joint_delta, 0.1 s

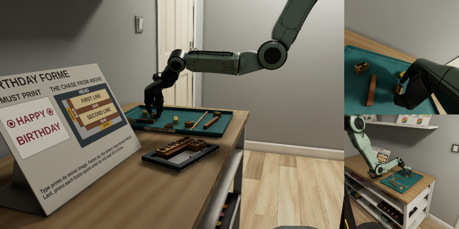R joints -18 17 75 -26 -62 44, 682 129 32, 4 -1 -100, 94 -33 4, 22, tips 19 28 149, 20 85 150, 8 53 90, -13 48 80. Torso joints 725. Base. Camera -53 1205 349, 50 -83 -24, -86 -51 0

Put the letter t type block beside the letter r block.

R500500500500500500493t500506500i500496500m500500499r500501499
